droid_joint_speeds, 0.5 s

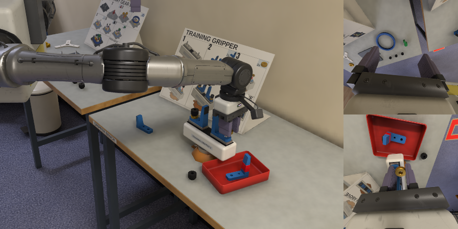R joints 99 27 -115 65 -74 75 84, 664 -224 157, 0 -1 -100, -76 -65 0, 23. L joints -8 112 17 113 113 -89 28, 392 453 341, 0 0 -100, 0 -100 0, 94. Torso joints 357. Base. Camera 432 -1179 745, 6 87 -49, 100 -6 2

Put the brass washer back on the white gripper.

[-0.04, -0.11, 0.01, -0.03, -0.01, -0.02, 0.08, 0.86, 0.00, 0.00, 0.00, 0.00, 0.00, 0.00, 0.00, 0.00, 0.000, 0.000, 0.000, 0.000]
